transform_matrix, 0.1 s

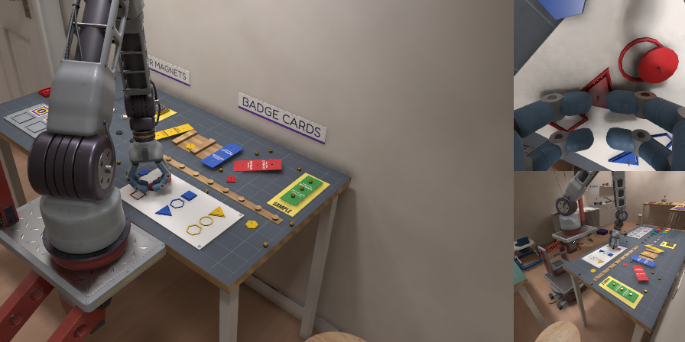R 568 153 815, -15 -21 -97, 73 -68 3, 11, tips 18 -13 130, 18 14 131, -18 13 130, -18 -13 130. Base. Camera -138 -694 1657, 67 46 -58, 59 -80 5
matrix: 0.665 0.732 -0.149 0.568 0.703 -0.681 -0.206 0.153 -0.253 0.032 -0.967 0.815; gripper: 0.011; thumb: 0.018 -0.013 0.130; index: 0.018 0.014 0.131; middle: -0.018 0.013 0.130; ring: -0.018 -0.013 0.130
base: 0.000 0.000 0.000

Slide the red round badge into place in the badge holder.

matrix: 0.665 0.732 -0.149 0.568 0.703 -0.681 -0.206 0.153 -0.253 0.032 -0.967 0.821; gripper: 0.012; index: 0.018 0.014 0.130; middle: -0.018 0.014 0.130
